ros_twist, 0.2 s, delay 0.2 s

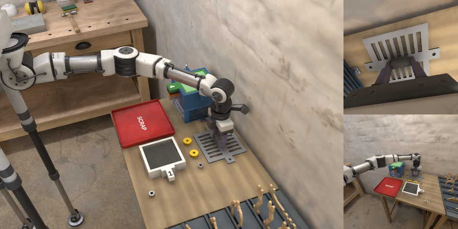R 895 -172 22, 0 0 -100, 19 -98 0, 49. Base. Camera 653 -978 865, 7 76 -65, 99 -14 -6

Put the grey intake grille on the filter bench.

twist: {linear: {x: 0.000, y: 0.000, z: -0.002}, angular: {x: 0.00, y: 0.00, z: 0.00}}
gripper: {position: 0.063}
cmd_vel: {linear: {x: 0.000, y: 0.000}, angular: {z: 0.00}}
